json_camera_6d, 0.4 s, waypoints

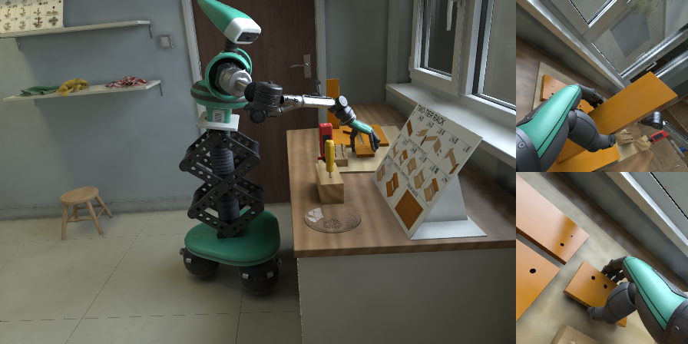R 439 -98 1597, 9 93 36, 99 -5 -14, 64, tips 16 9 125, 21 88 125, 4 88 125, -13 88 121, -27 82 111. L 375 -339 1904, -22 38 -90, -97 0 24, 54, tips 15 -11 124, 23 -80 126, 6 -80 126, -10 -43 56, -22 -42 51. Base. Camera 1291, -9 -93 -36
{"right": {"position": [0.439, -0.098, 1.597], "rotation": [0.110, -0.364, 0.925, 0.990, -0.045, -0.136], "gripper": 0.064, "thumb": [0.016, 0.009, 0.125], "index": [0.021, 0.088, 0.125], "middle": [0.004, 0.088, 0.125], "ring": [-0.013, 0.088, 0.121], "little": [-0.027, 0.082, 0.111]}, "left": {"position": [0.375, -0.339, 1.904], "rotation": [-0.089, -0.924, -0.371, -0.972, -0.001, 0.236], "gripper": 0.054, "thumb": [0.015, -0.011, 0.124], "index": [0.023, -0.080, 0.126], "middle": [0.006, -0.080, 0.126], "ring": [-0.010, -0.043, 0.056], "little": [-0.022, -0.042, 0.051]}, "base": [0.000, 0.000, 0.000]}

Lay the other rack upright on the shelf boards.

{"right": {"position": [0.434, -0.152, 1.606], "rotation": [0.165, -0.369, 0.914, 0.982, -0.028, -0.189], "gripper": 0.051, "thumb": [0.013, 0.015, 0.124], "index": [0.021, 0.083, 0.125], "middle": [0.004, 0.085, 0.125], "ring": [-0.012, 0.087, 0.121], "little": [-0.028, 0.084, 0.109]}, "left": {"position": [0.375, -0.339, 1.904], "rotation": [-0.090, -0.924, -0.371, -0.972, -0.001, 0.236], "gripper": 0.039, "thumb": [0.017, -0.042, 0.118], "index": [0.022, -0.064, 0.123], "middle": [0.005, -0.065, 0.121], "ring": [-0.011, -0.042, 0.056], "little": [-0.022, -0.042, 0.051]}, "base": [0.000, 0.000, 0.000]}
